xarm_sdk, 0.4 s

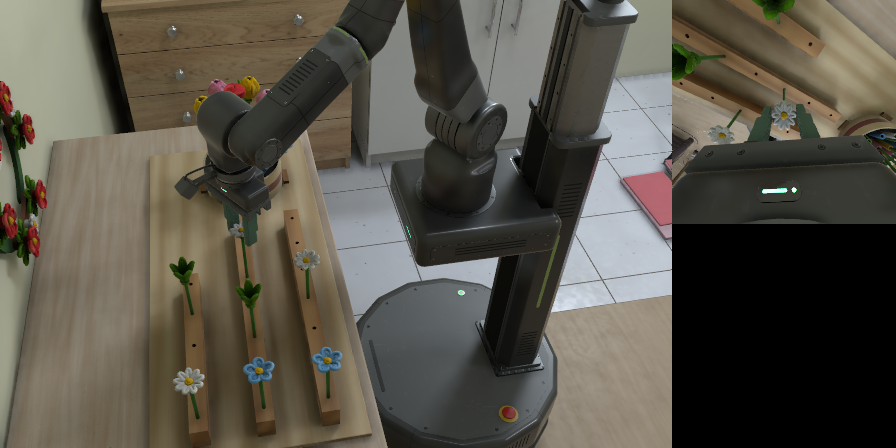R 509 198 164, 0 0 -100, 57 -82 0, 35. Base. Camera 505 1095 1030, -12 -71 -69, -98 17 0
arm.set_servo_cartesian([509.1, 198.1, 164.3, -179.9, -0.2, 34.9])
arm.set_gripper_position(268)
base.move(0.0, 0.0, 0.0)

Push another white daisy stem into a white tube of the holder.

arm.set_servo_cartesian([503.7, 177.5, 202.6, -183.7, 1.3, 34.8])
arm.set_gripper_position(248)
